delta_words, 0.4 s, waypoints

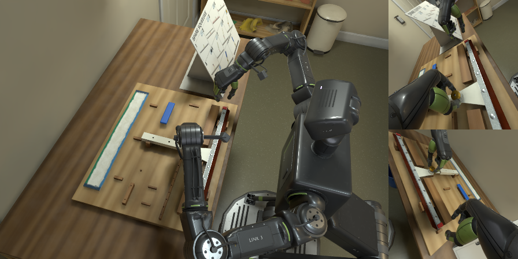R 146 860 817, 0 100 -1, -95 0 -31, 18, tips 15 24 124, 16 70 125, 6 43 74, -10 40 66, -21 39 60. L 25 882 603, -1 100 0, 3 0 -100, 10, tips 16 -29 124, 15 -63 126, 7 -45 63, -10 -43 56, -22 -41 51. Base. Camera 945, 3 79 61, 100 -4 0

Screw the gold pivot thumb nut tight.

R away 1 close 1t500500500i500500500m500499500r500500499l500500499 L away 1 cw 45 tipright 1 close 10t501486496i502514496m500500500r500500500l500500500 B500500500
